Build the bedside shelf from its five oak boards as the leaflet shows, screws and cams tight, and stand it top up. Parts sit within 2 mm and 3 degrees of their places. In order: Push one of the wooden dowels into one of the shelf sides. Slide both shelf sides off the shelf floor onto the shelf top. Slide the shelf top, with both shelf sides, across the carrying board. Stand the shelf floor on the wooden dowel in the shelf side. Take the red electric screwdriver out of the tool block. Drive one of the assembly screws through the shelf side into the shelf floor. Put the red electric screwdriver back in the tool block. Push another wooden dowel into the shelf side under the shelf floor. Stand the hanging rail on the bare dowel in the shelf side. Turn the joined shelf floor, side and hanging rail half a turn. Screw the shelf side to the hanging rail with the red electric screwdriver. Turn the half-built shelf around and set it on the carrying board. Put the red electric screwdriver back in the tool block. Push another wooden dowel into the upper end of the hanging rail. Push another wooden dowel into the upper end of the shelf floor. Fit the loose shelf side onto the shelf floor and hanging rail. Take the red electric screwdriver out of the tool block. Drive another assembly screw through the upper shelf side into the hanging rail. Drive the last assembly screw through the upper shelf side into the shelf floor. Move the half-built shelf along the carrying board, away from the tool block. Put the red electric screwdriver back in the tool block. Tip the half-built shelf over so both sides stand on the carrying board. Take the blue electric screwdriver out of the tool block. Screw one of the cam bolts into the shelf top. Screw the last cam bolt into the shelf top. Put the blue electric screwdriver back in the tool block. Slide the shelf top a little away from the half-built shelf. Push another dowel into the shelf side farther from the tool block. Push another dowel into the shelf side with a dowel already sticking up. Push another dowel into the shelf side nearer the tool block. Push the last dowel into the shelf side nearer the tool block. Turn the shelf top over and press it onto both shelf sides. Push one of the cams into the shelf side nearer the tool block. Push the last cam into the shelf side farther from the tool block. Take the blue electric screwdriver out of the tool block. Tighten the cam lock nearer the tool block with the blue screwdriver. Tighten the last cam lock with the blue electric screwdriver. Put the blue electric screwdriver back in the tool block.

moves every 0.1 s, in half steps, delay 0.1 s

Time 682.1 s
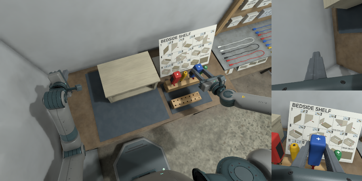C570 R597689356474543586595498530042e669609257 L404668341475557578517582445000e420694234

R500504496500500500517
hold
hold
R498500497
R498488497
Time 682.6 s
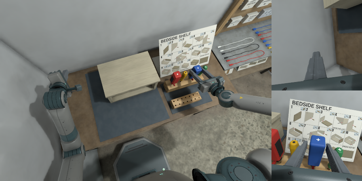C570 R597690355474543586595498530059e669609257 L404668341475557578517582445000e420694234

R498470497
R498442497
R498420497
R498404497
R499398498
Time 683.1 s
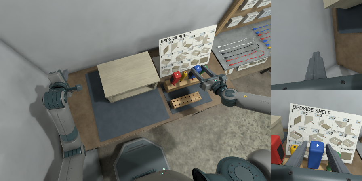C570 R597680355474543586596498530059e671604252 L404668341475557578517582445000e420694234

R499406498
R496420497
R496444497
R499468498
hold
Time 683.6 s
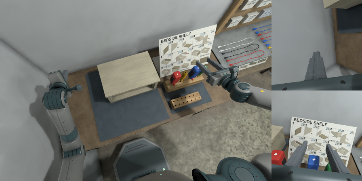C570 R597663355474544586595498530059e672598246 L404668341475557578517582445000e420694234

hold
R498496497
hold
L498498497500500500540
L498498497500500500540
L498498497500500500540
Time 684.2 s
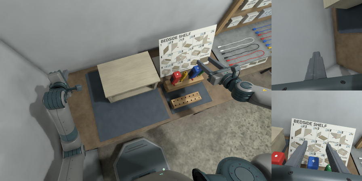C570 R597663355474543586595498530059e672598246 L404668341475557578517582445017e420694234

L499498498500500500527
hold
hold
hold
L498498497
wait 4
L497498495
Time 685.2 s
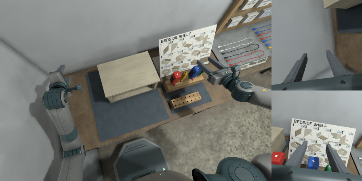C570 R597663355474543586595498530059e672598246 L404668341475558578517582445060e420694234

hold
hold
hold
hold
hold
hold
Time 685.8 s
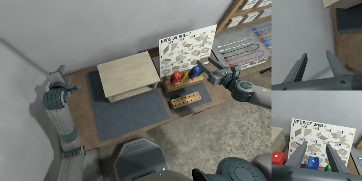C570 R597663355474543586595498530059e672598246 L404667341475558578517582445060e420694234

hold
hold
hold
hold
hold
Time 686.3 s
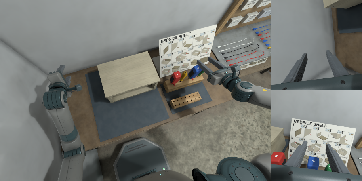C570 R597663355474543586595498530059e672598246 L404668341475558578517582445060e420694234

done
